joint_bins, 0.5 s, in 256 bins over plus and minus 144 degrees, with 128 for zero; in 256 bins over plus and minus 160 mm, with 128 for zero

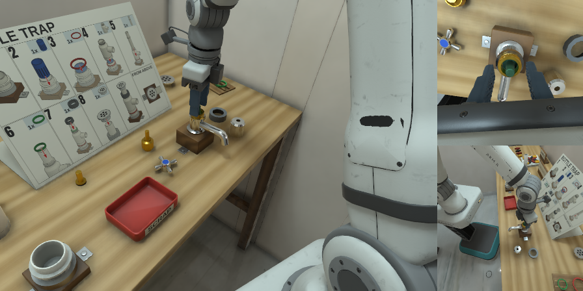R joints 6 26 109 0 45 -44, 556 -54 937, 0 0 -100, 61 -79 0, 41. Torso joints 482. Camera 51 268 1332, 59 -47 -65, -53 -84 12

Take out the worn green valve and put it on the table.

128 128 128 128 128 128 3 128
